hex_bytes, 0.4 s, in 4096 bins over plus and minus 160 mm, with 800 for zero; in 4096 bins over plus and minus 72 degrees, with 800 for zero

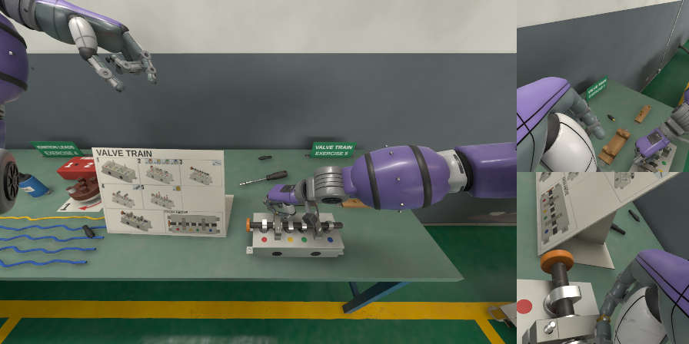R 58 466 314, -4 100 2, -80 -4 60, 0, tips 18 36 106, 19 56 108, 7 45 62, -10 42 56. L -224 86 344, 49 77 -40, -64 0 -77, 25, tips 15 -19 125, 15 -75 125, 6 -43 74, -10 -40 66. Base. Head 0 42. Camera 574, 0 67 74, 100 0 0

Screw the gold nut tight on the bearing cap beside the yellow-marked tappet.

7F27F07FC8017D5B98FF9800800800800800800800800800800800800800800800800800800BD9800800800800800800800800800800800800800800800800800
